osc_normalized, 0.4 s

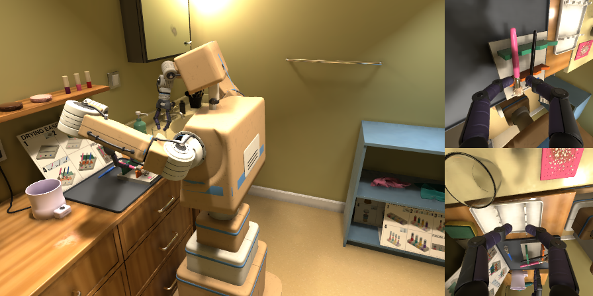R 459 -280 128, 4 26 -97, -99 17 1, 22, tips 0 -20 146, 0 19 147. L 414 50 94, -13 -48 -87, -8 -87 49, 20, tips 0 20 147, 0 -17 146. Base. Camera -369 919 640, 34 -85 -41, -93 -37 -1

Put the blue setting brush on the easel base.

[0.007, 0.000, 0.003, 0.000, 0.000, 0.000, 0.63, 0.000, 0.000, 0.000, 0.000, 0.000, 0.000, -0.039, 0.364, 0.174, 0.044, 0.066, 0.093, 0.67, 0.000, -0.002, -0.006, 0.000, 0.000, 0.000, 0.000, 0.000, 0.000]
